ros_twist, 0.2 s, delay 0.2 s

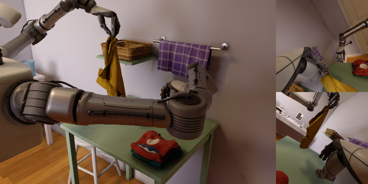R 666 -276 224, 14 47 -87, 21 84 49, 37, tips 14 25 134, 25 77 135, 7 77 135, -11 78 132. L 592 4 513, 15 -21 -97, -58 77 -26, 0, tips 18 -46 134, 27 -55 136, 6 -58 136, -11 -51 132. Base. Camera -204 -814 662, 72 59 -36, 64 -77 0

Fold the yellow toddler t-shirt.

right_twist: {linear: {x: -0.067, y: 0.002, z: 0.011}, angular: {x: -0.16, y: -0.28, z: -0.05}}
right_gripper: {position: 0.059}
right_thumb: {thumb_x: 0.000, thumb_y: 0.000, thumb_z: 0.000}
right_index: {index_x: 0.000, index_y: 0.007, index_z: 0.000}
right_middle: {middle_x: 0.000, middle_y: 0.006, middle_z: 0.000}
right_ring: {ring_x: 0.000, ring_y: 0.000, ring_z: 0.000}
left_twist: {linear: {x: 0.043, y: -0.010, z: 0.004}, angular: {x: -0.01, y: -0.04, z: 0.48}}
left_gripper: {position: 0.000}
left_thumb: {thumb_x: 0.000, thumb_y: 0.000, thumb_z: 0.000}
left_index: {index_x: 0.000, index_y: 0.000, index_z: 0.000}
left_middle: {middle_x: 0.000, middle_y: 0.000, middle_z: 0.000}
left_ring: {ring_x: 0.000, ring_y: 0.000, ring_z: 0.000}
cmd_vel: {linear: {x: 0.000, y: 0.000}, angular: {z: 0.00}}
